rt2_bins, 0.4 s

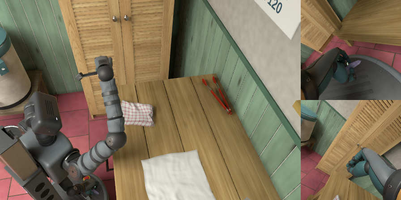R 400 -31 1080, 24 30 -92, 57 72 39, 0, tips 14 40 123, 21 49 125, 4 49 125, -13 51 122, -27 53 110. L 126 -76 263, 3 -12 -99, -99 -14 -2, 8, tips 18 -30 106, 18 -61 107, 7 -43 68, -10 -41 61, -21 -40 55. Camera -163 -738 1879, 53 39 -75, 60 -80 0

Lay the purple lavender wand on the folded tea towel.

0 128 128 136 128 128 128 255 128 128 128 128 128 128 128 128 128 128 128 128 128 128 128 128 128 136 128 128 128 240 128 128 128 128 128 128 128 128 128 128 128 128 128 128 128
